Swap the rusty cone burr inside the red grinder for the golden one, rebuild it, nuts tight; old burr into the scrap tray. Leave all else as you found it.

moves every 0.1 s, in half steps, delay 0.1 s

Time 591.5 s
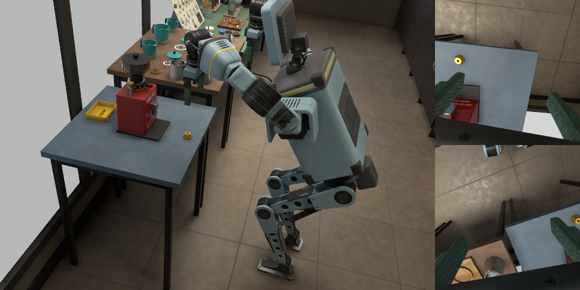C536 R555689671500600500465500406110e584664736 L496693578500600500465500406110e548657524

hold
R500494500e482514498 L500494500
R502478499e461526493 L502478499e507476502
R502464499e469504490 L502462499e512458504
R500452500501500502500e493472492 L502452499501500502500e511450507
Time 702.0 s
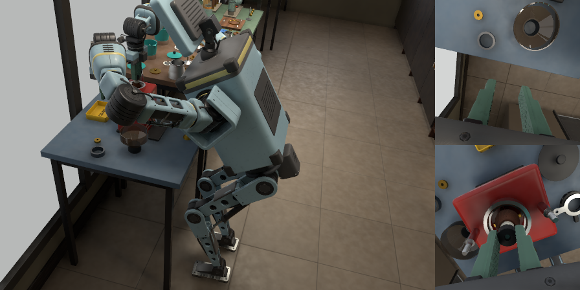C536 R432710639500600500518500598022e469660707 L418702576500600500597500477032e448664508

R500498500500382500500e488524503
R500498500500382502500
R500498498499380502500
R500498498500380500500
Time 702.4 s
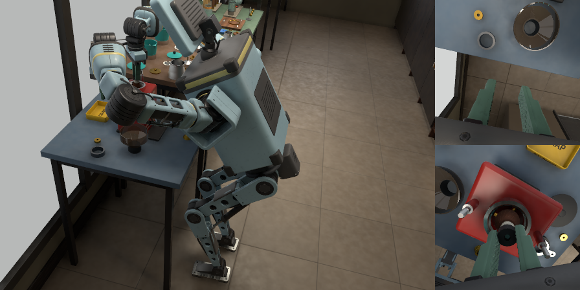C536 R432710639500600500435500576022e466666708 L418702576500600500597500477032e447664508

R500498498500382500500e489524498
R500498498499380502500
R500496498499380502500
R500496498500382502500e491522498
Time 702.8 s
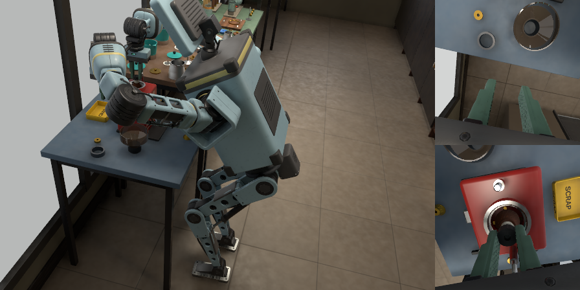C536 R432710639500600500400500496022e464672708 L418702577500600500597500477032e447664508

R500496498500380502500
R500496498499380502500e494518499
R500496500499380502500
R500494500500380502500
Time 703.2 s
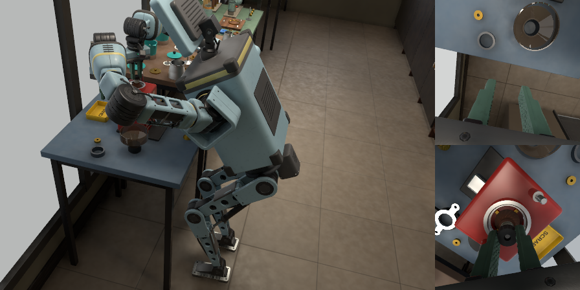C536 R432710639500600500441500419022e462676707 L418702577500600500597500477032e448664508

R500494500500382502500
R500492500500382502500e495514497
R500490500500380502500e497506497
R500488500500380502500
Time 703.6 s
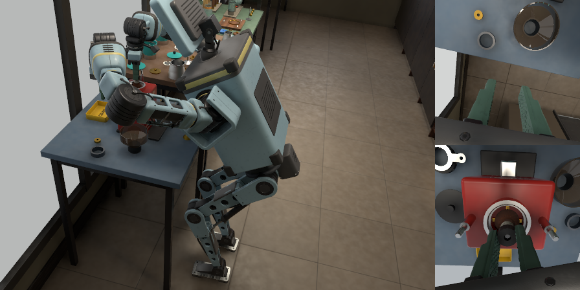C536 R432710639500600500526500403022e461680707 L418702576500600500597500477032e448664508

R500496500500388500500
R500500500502430500500
hold
R500502500500496500500
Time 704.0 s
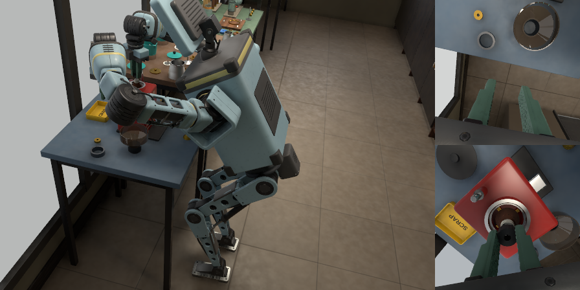C536 R432709639500600500579500438022e460682706 L418702577500600500597500477032e447664508

hold
hold
R500476500e506474499 L505500521
R500456508500504500500e515446505 L511500547
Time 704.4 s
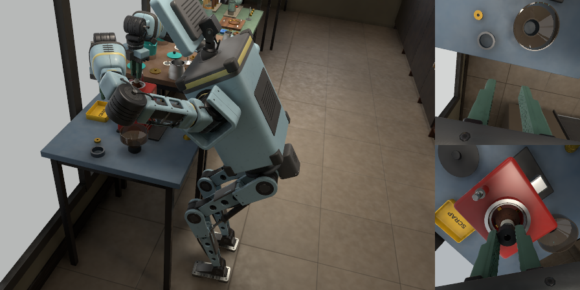C536 R432709639500600500579500439022e460680706 L418702577500600500597500477032e447663509

R491456547500524500500e537426534 L519500578
R481472591500546500500e553436565 L525502603
R478484621500566500500e554470580 L529504619
R476496631500580500500e550494579 L529502623
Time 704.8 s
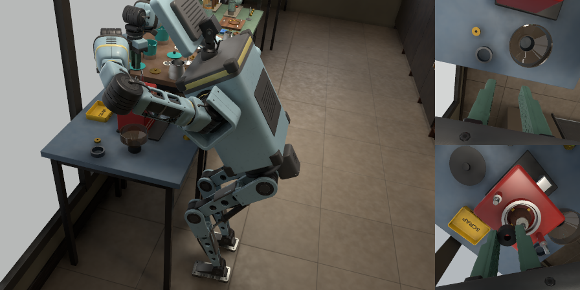C536 R430700652500600500562500422022e470668717 L423703595500600500597500477032e441657525

R474504632500590500500e548504573 L529502621
R474508632500596500500e549508566 L529502621
R476524629500600500500e545516559 L528504617
R476544621500602500500e539524552 L526502609
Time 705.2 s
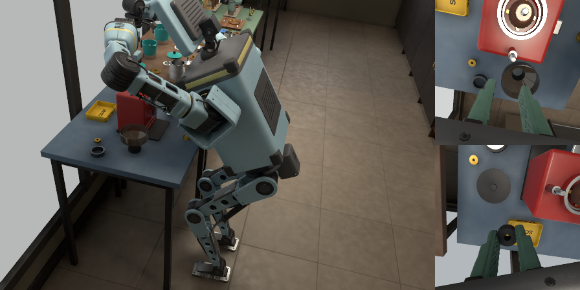C536 R424701681500600499497499400022e480670732 L429703622500600499597500477032e437653549

R478570606500604500500e532534546 L521502586
R482592589500606500500e528538541 L514502556502500501500
R488612562500604500500e520544532 L507502527
R492624537500602500500e514548525
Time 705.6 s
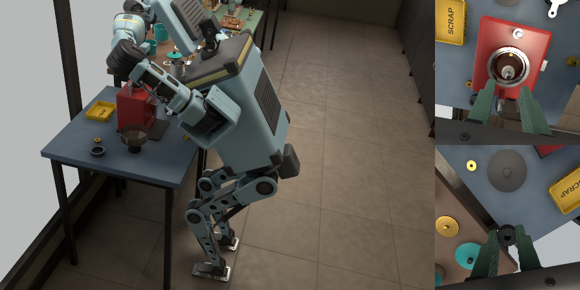C536 R420718703500600499427500432022e487678741 L433704638500600500597500477032e438652562

R496632517500598500500e504556518
R498632507500592500500e498560511 Le499500496
R500634500500584500500e498560507
R500630498498574500500e494556501
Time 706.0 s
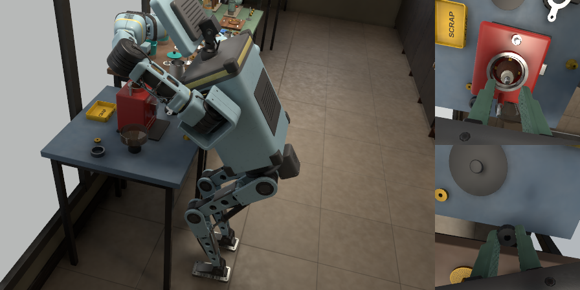C536 R419747707500600500400500497022e487691744 L433703639500600500597500477032e438652562

R501610498498544500500e496544499
R502586500
R500558500
R500540500
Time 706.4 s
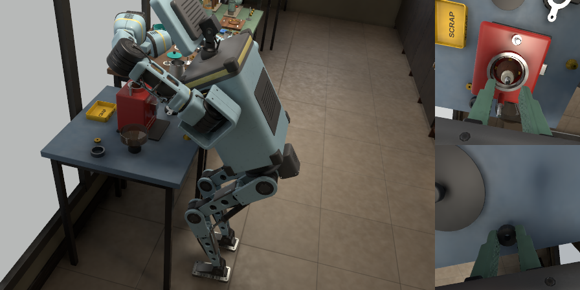C536 R419770707500600500403500524022e486699743 L433703639500600500597500477032e438652562

R500518498
hold
hold
hold
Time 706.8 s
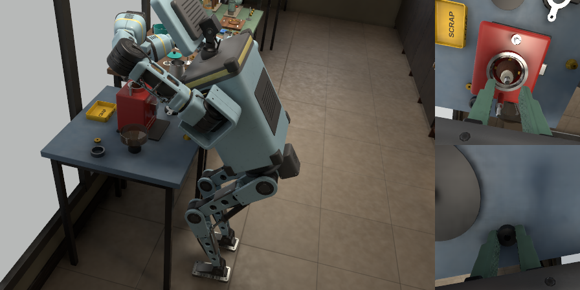C536 R419773707500600500403500523022e485700743 L433703639500600500597500477032e438652562

R500504500500500500515 L498520500
L500540500
L500546500
L500538500e496510501
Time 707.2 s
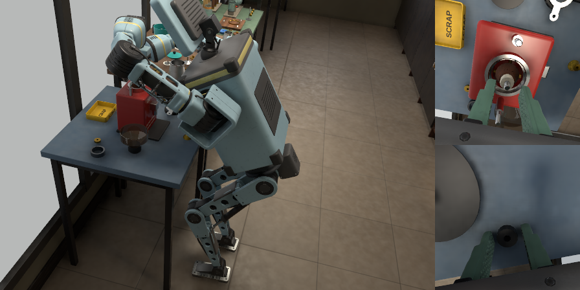C536 R419773707500600500403500524037e485701743 L433710638500600500597500477032e436655562

L500526500
L500514500
L500506500
hold
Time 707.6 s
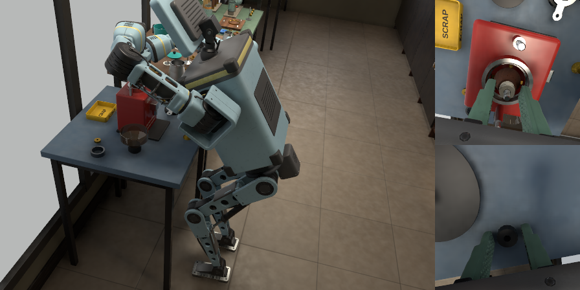C536 R419773707500600500403500523037e485701743 L433714639500600500597500477032e436656562

hold
L500500500500500500468
hold
hold
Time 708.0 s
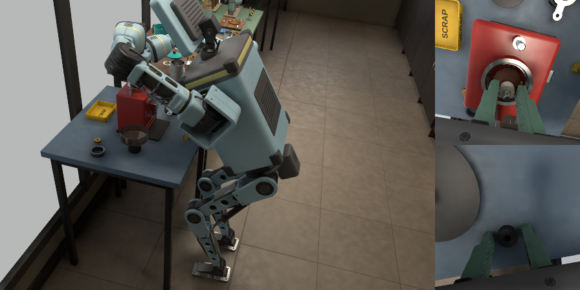C536 R419773707500600500403500523037e485701743 L433714638500600500597500477018e436656562

hold
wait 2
R500478500 L500478500
R500452500500498500503 L498454500
R500424500500490500500 L500438500
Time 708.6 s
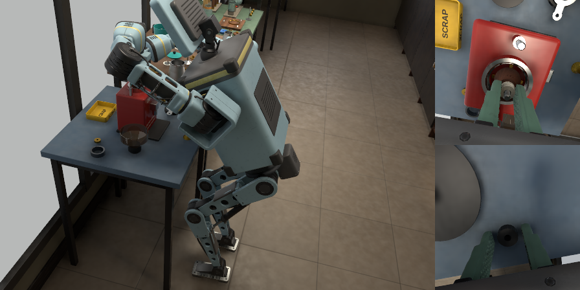C536 R419770707500600500403500523037e486699744 L433711639500600500597500477018e437654562

R500408500500480500500e507458504 L498438490
R498388500500468500500e506446501 L486458442e508484447
R500374500502458500500 L473482389e501496395
R498364492502452500500 L468494366e503510374
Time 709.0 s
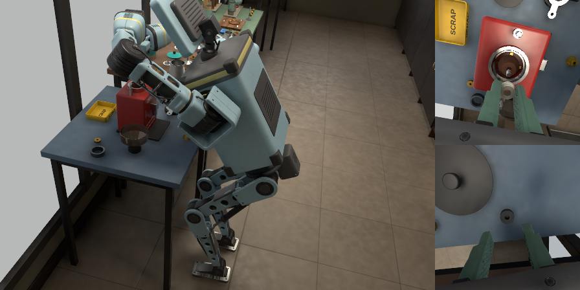C536 R419748707500600499400500505040e487688744 L431700630499600500597501477018e439651550

R503370485502448500500 L468504368e506522381
R505374470500442500500 L469504372498500499500e516526385
R511384450500440500500 L470506374e523530390
R516402422502440500500 L470506376
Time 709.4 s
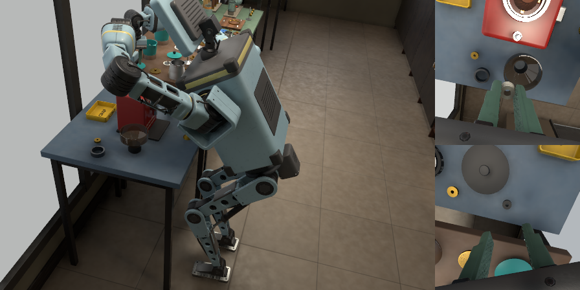C536 R420720702500600499407499464040e486677740 L424701601500600501597500477018e442657524

R519420399502440500500 L472504383
R521446384500440498500 L478502409
R523468375500440498500 L485502438
R525488373500444500500e456482438 L493500471
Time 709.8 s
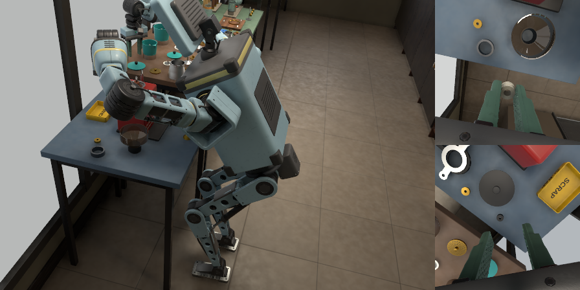C536 R424704679500600500432500426040e477670729 L419702579500600501597500477018e447664508

R526498370498448500500e457482432
R527500372498452500500 L500500500
R524500379500458500500
R518500403500470500500
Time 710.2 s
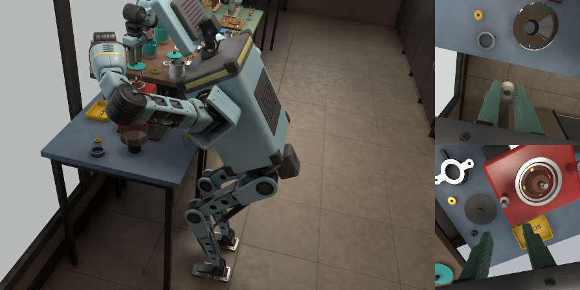C536 R430703651500600500465500406040e468667713 L418702576500600500597500477018e447664508

R513500435498482500500
R507500470
R502500491
R498500500500500498500
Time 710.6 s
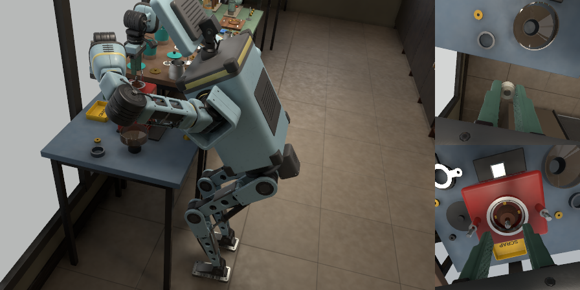C536 R432703639500600500477500403040e465666707 L418702576500600500597500477018e447664508

hold
R500500500500500500500
R500504500
R500526502
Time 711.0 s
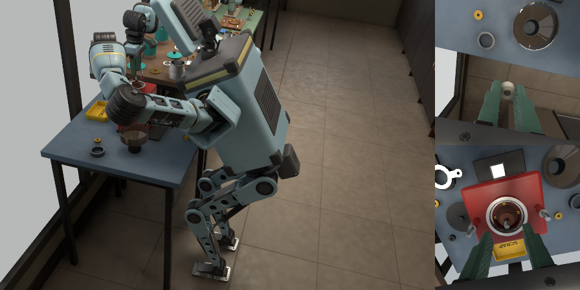C536 R432703639500600500477500403040e465667707 L418702576500600500597500477018e447664508

R500550502
R500556500e496520509
R500548500
R502532500
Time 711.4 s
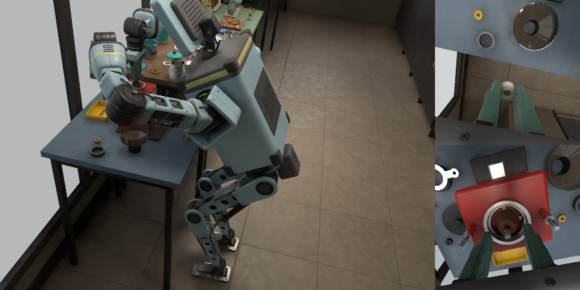C536 R432713639500600500477500403040e464671709 L418702576500600500597500477018e447664508

R502518500
R500508500
hold
hold
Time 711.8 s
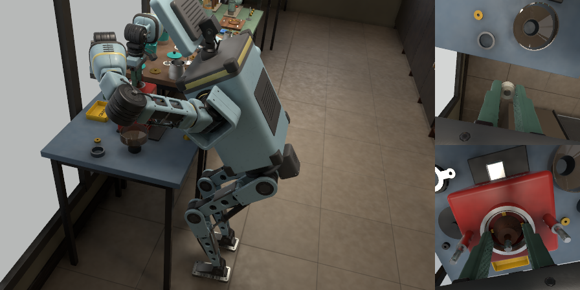C536 R432717639500600500477500403040e464672709 L418702576500600500597500477018e447664508

R500500500500500500460
hold
hold
hold
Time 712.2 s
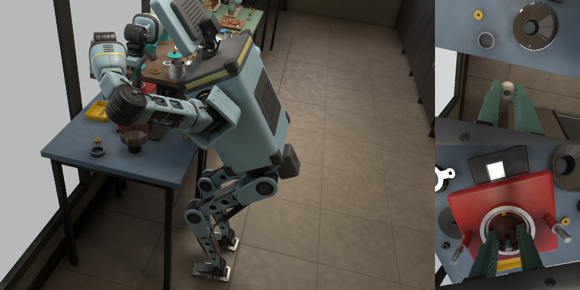C536 R432717639500600500477500403024e464672709 L418702576500600500597500477018e447664508

hold
hold
R500476500
R500452500
R500434498
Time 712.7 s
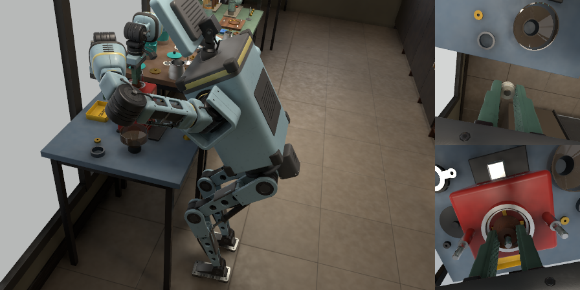C536 R432712639500600500477500403024e464670708 L418702576500600500597500477018e447664508

R500428500
R500440500
R487462507500502500500
R429500538500516500500
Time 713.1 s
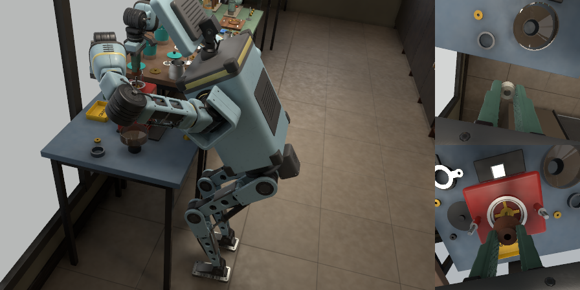C536 R431700640500600500476500403024e466665706 L418702576500600500597500477018e447664508

R371534572500530500500e487526497
R364560578500538500500e482534492
R386572564500542502500e481538488
R409586551500542502500
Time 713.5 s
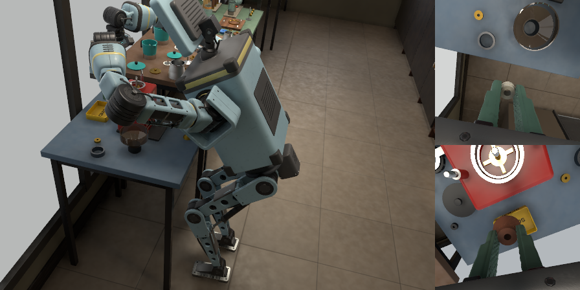C536 R406710654501600499452500413024e462672704 L418702577500600500597500477018e447664508

R422598543500544502500
R437612536500544502500
R451622526500542500500
R469628516500538500500
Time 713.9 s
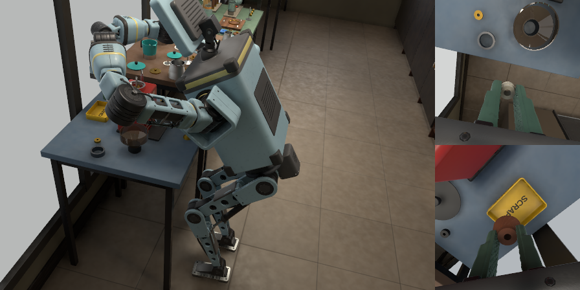C536 R392734663500600500426500432024e458685702 L418702576500600500597500477018e447664508

R481624509500532502500
R493598504500524502500
R498566500500516500500
R500532500
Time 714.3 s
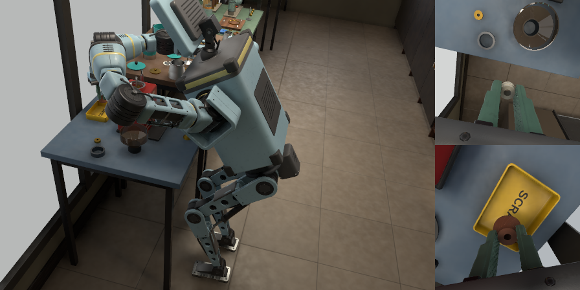C536 R389755664500600500415500447024e457696701 L418702577500600500597500477018e447664508

R502510500
hold
hold
R501502504
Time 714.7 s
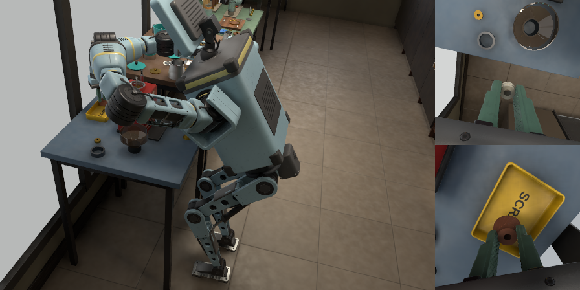C536 R389756664500600500415500448024e457696701 L418702576500600500597500477018e447664508

R504508509
R504522507
R503534503
R500540500
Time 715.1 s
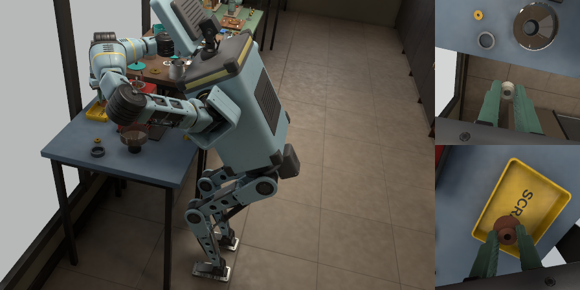C536 R390761665500600500415500448024e457699703 L418702576500600500597500477018e447664508

R500538500
R500530498
R500520498
R500510500
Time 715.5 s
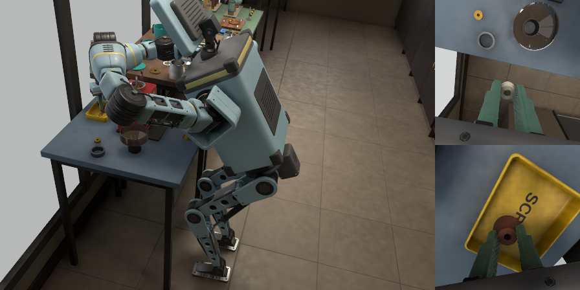C536 R390768665500600500415500448024e457702702 L418702576500600500597500477018e447664508

hold
hold
R500504500500500500512
hold
hold
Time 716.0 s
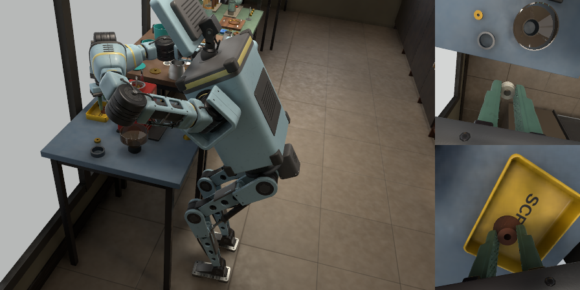C536 R390768665500600500415500448036e457703702 L418702576500600500597500477018e447664508

hold
R500486502
R500464502
R510440508e505460519
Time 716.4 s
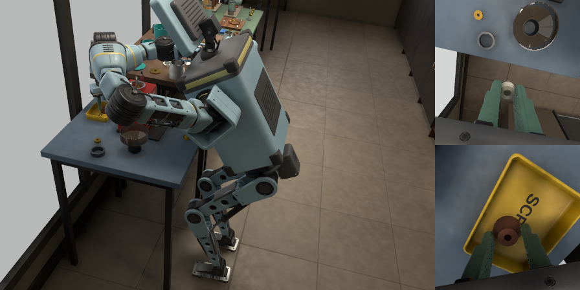C536 R390766666500600500415500448036e457701702 L418702576500600500597500477018e447664508

R529424518
R551414533
R573412546
R587414555
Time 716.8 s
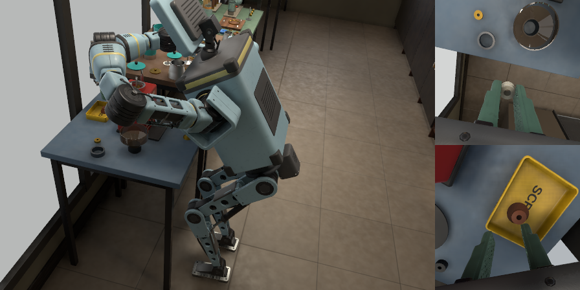C536 R398749670500600500415500448036e463690716 L418702576500600500597500477018e447664508

R592416558
R590414557
R590416557e573458571
R590416557e575458562
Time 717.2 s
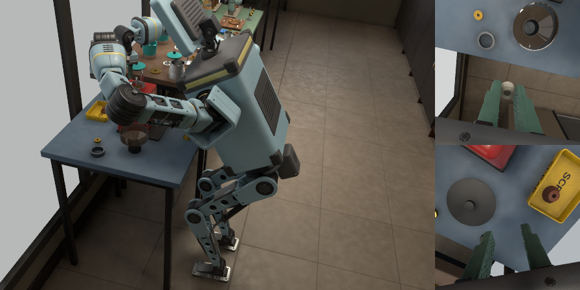C536 R417731682499600500415499448036e478680734 L418702576500600500597500477018e447664508

R590416557
R588416557
R586416558502500500500
R575428548
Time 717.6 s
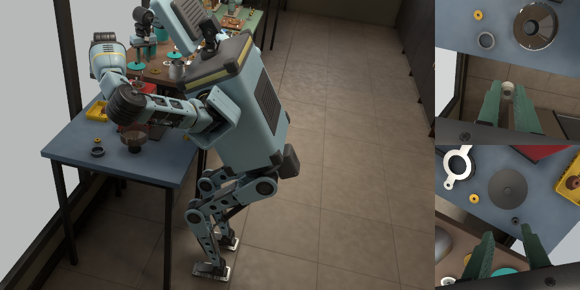C536 R437713695499600500415499448036e495674746 L418702576500600500597500477018e447664508

R555448534
R532470521
R513488509 L498500500
hold
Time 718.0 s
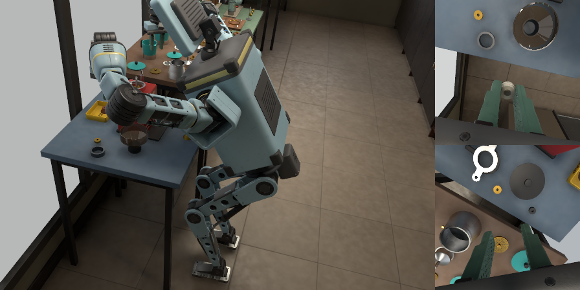C536 R447703701499600500415499448036e502673749 L418702576500600500597500477018e447664508

R500500500
hold
B496500500
B484499500
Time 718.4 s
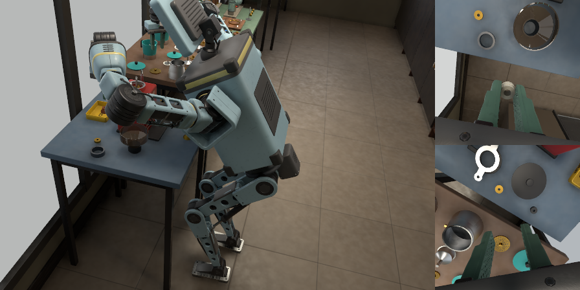C536 R447703701500600500415500447036e503673749 L418702576500600500597500477018e448664508

B468498500
B455498501
B449498501
B450498501
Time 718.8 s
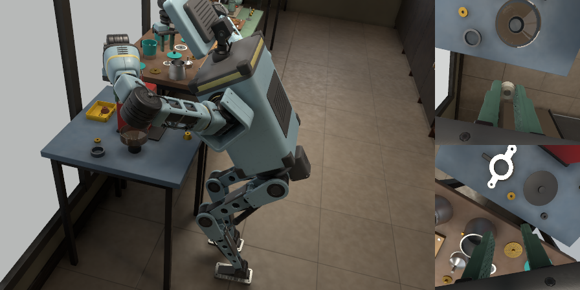C536 R465703698500600500415500447036e519673746 L436701573500600500597500477018e465664504

B458499500
B472499500
B489499500
hold
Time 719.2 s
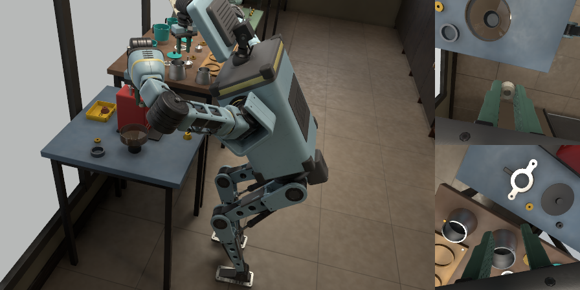C536 R479702695499600500415499447036e533673743 L450701570499600500597501477018e478664502

hold
hold
hold
hold
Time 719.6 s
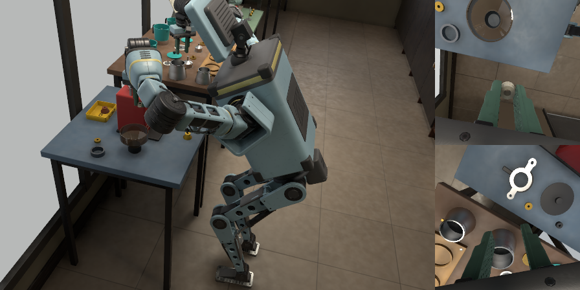C536 R477703695500600500415500447036e532673743 L448702570500600500597500477018e477664502

hold
hold
R504514483500500500504
R511530460
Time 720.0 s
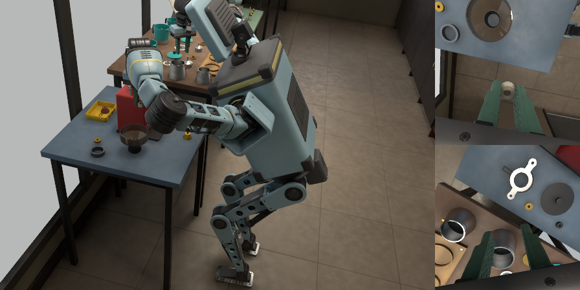C536 R477704694500600500415500447040e531673743 L448702571500600500597500477018e477664502

R515552435
R519570415
R521576407498500500500e458506477
R524578402
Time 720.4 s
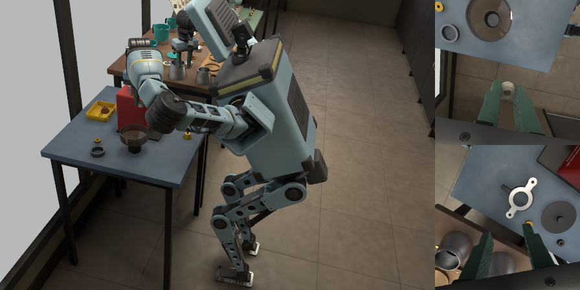C536 R481718677499600500415500447040e524675740 L448702570500600500597500477018e478664502

R524578402
R524580402
R524580402498500499500
R524578402e427522433
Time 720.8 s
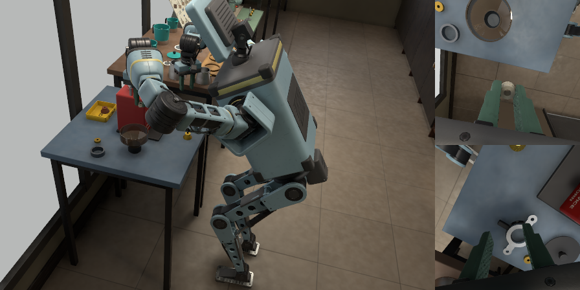C536 R486735655500600500415500448040e509679729 L448702570500600500597500477018e478664502

R524578402e428520423
R522578402e430528414
R522576404e435536409
R520570411
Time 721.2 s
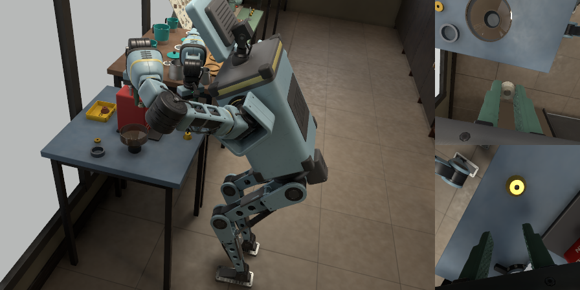C536 R491753634500600501415500448040e493685710 L448702570500600500597500477018e478664502

R516556430
R512538454
R507518476
hold
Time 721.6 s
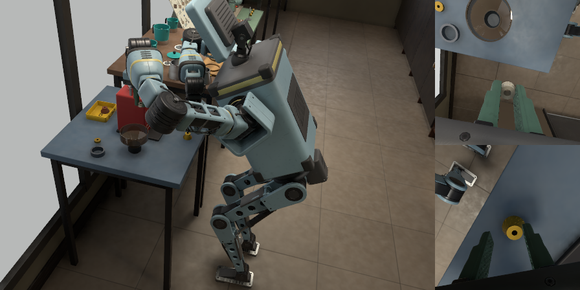C536 R493762623499600501415500447040e488691698 L448702570500600500597500477018e478664502

hold
hold
hold
hold
R497500503
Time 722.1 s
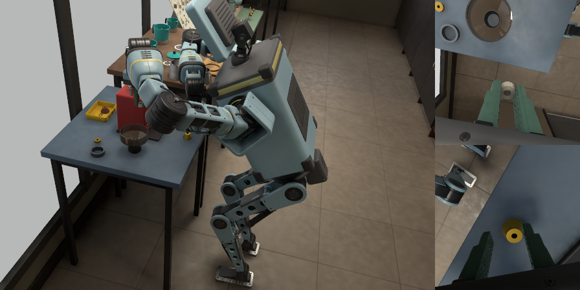C536 R493762623499600500415499448040e488691698 L448702570500600500597500477018e478664502

hold
hold
hold
R493500504
R486500510500500498500
